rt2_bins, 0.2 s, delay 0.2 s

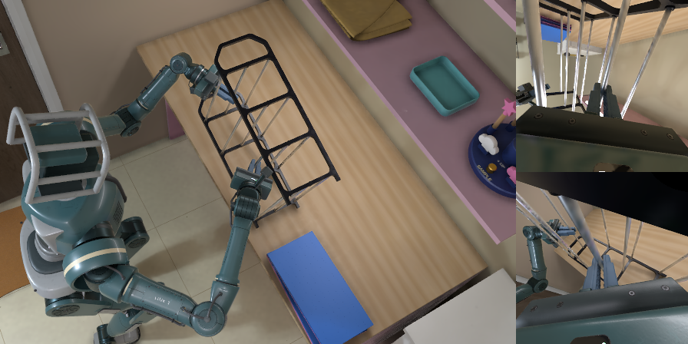R 553 -57 323, 46 78 -42, 79 -58 -20, 7. L 592 232 266, 63 -74 -26, 78 61 14, 7. Base. Camera 153 -778 1728, 25 43 -87, 93 -36 8

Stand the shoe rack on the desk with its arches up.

0 128 121 128 157 133 129 255 129 121 162 157 133 129 255 128 128 128
